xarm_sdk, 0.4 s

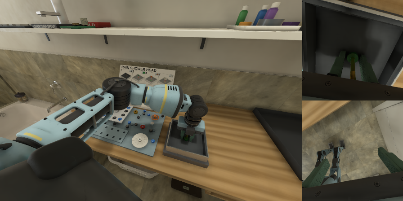R 315 -386 316, 0 0 -100, 0 -100 0, 110. L 536 67 46, 0 0 -100, 25 -97 0, 32. Base. Head 32 36. Camera 163 46 519, 69 43 -59, 53 -85 0
right.set_servo_cartesian([314.7, -386.5, 316.0, 180.0, 0.0, 0.1])
right.set_gripper_position(850)
left.set_servo_cartesian([535.7, 67.0, 46.2, 179.9, -0.2, 14.2])
left.set_gripper_position(250)
base.move(0.0, 0.0, 0.0)
head.move(32.0, 35.9)

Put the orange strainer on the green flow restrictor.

left.set_servo_cartesian([535.5, 66.9, 90.9, 179.8, -0.1, 14.2])
